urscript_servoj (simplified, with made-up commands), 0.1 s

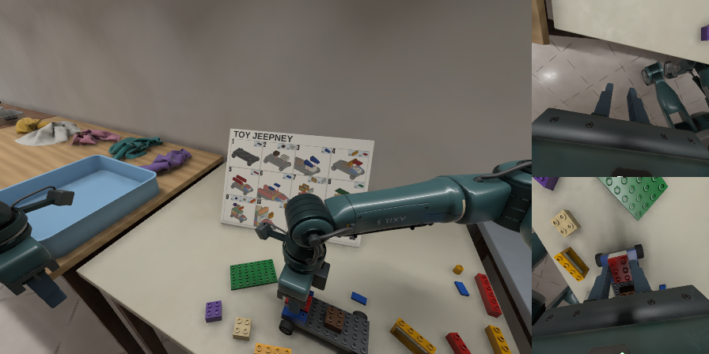R joints 90 34 -100 122 -95 83 29, 346 -90 64, 1 -1 -100, 87 -50 1, 33. L joints 113 80 -107 127 97 -92 14, 340 326 149, 0 0 -100, -53 -85 0, 26. Torso joints 292. Base. Camera 118 -7 492, 84 -7 -53, -8 -100 0
right: servoj([1.5767, 0.5857, -1.7372, 2.1332, -1.6609, 1.4401, 0.5038])
right: rq_move(178)
left: servoj([1.9797, 1.3929, -1.8646, 2.2147, 1.6940, -1.6117, 0.2526])
left: rq_move(195)
set_torso([0.292])
set_base([0.000, 0.000, 0.0000])

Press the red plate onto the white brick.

right: servoj([1.5769, 0.5849, -1.7370, 2.1316, -1.6587, 1.4415, 0.5027])
right: rq_move(149)
set_base([0.000, 0.000, 0.0001])
